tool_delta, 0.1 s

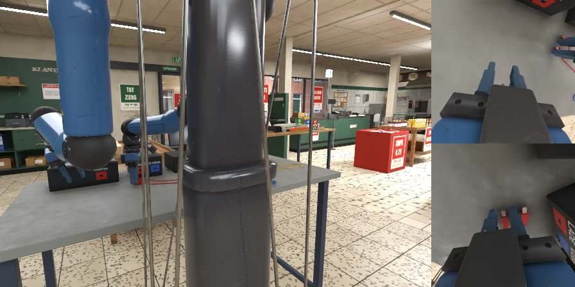R -353 297 960, 0 100 0, -20 0 98, 28. L -495 225 786, 4 91 42, 84 -26 48, 32. Base. Camera 320, 0 15 99, 100 1 0

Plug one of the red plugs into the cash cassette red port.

R499500504500500500500 L500500500 B500500500
